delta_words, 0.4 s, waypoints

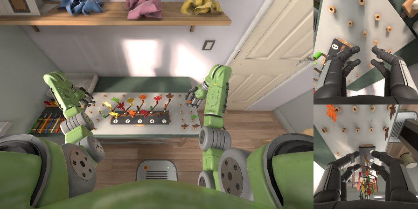R 219 579 395, -33 94 0, -1 0 -100, 26, tips 18 -21 146, 18 21 146, -18 21 147, -18 -21 147. L -495 645 445, 17 98 12, -59 0 81, 27, tips 19 21 147, 18 -22 147, -18 -21 147, -18 21 147. Base. Head 0 57. Camera 1629, 0 84 54, 100 0 0

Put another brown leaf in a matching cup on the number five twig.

R right 72 down 114 near 95 tipright 1 close 1t500501500i500500500m500500500r500501500 L right 0 tipaway 0 open 1t500500500m500500500r500500500 B500500500 E500500
